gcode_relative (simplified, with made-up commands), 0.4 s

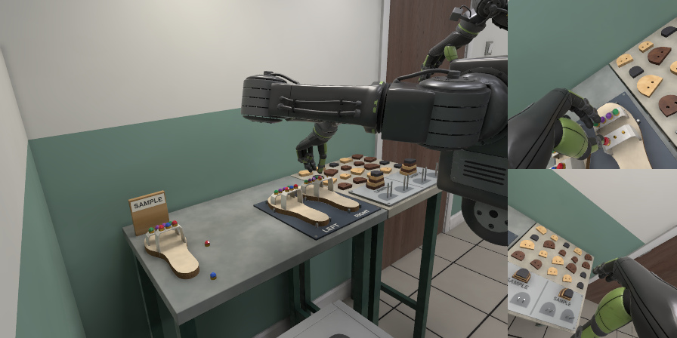R 394 -272 350, 0 0 -100, 100 0 0, 96, tips 15 -12 123, 21 106 124, 4 106 125, -13 107 122, -28 104 102. L 525 103 103, 1 -8 -100, -99 -14 0, 17, tips 15 -31 125, 24 -63 126, 6 -62 125, -10 -40 66, -21 -39 60. Camera -267 688 424, 86 -40 -30, -44 -90 -7

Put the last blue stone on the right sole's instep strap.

T1 G91 G1 X-0.1 Y0.0 Z0.0
T2 G91 G1 X-5.1 Y9.6 Z19.3 A0.1 B0.1 C-1.0 S17.0
